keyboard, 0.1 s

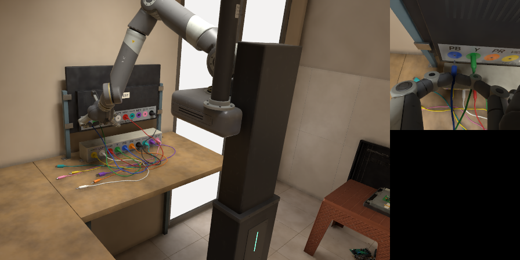R -449 489 1357, -49 71 51, 73 0 69, 4, tips 0 -17 158, 30 126 155, 0 10 161, -30 124 158. Base. Camera 675, 3 33 94, 100 -8 0

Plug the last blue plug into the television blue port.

> a2 w3 x3
